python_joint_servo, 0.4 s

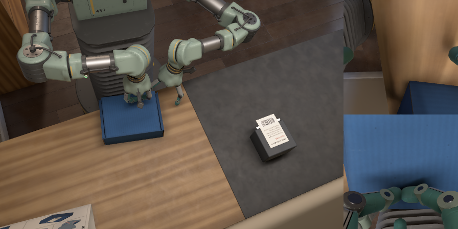R joints 104 11 -94 98 -112 106 -2, 458 17 941, 4 0 -100, -58 -82 -2, 26, tips 0 -7 143, 7 5 142, -42 23 146. L joints 81 43 -78 124 -124 102 84, 421 125 873, 6 -24 -97, 81 58 -9, 124, tips 0 70 146, 60 -35 147, -61 -35 147. Torso joints 276. Base. Camera 980 -70 2024, -36 16 -92, 26 96 6
right.servo_j([1.812, 0.195, -1.635, 1.703, -1.962, 1.842, -0.040])
right.gripper.move(0.026)
right.move_thumb(0.000, -0.007, 0.143)
right.move_index(0.007, 0.005, 0.142)
right.move_middle(-0.042, 0.023, 0.146)
left.servo_j([1.421, 0.755, -1.363, 2.161, -2.172, 1.774, 1.471])
left.gripper.move(0.124)
left.move_thumb(0.000, 0.070, 0.146)
left.move_index(0.060, -0.035, 0.147)
left.move_middle(-0.061, -0.035, 0.147)
torso.move(0.276)
base.move(0.000, 0.000, 0.000)

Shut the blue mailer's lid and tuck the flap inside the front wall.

right.servo_j([1.767, 0.190, -1.638, 1.623, -1.898, 1.854, -0.122])
right.gripper.move(0.025)
right.move_thumb(0.000, -0.006, 0.143)
right.move_index(0.007, 0.004, 0.142)
left.servo_j([1.468, 0.833, -1.329, 2.207, -2.108, 1.811, 1.434])
left.gripper.move(0.101)
left.move_thumb(0.000, 0.057, 0.146)
left.move_index(0.050, -0.029, 0.147)
left.move_middle(-0.052, -0.030, 0.147)
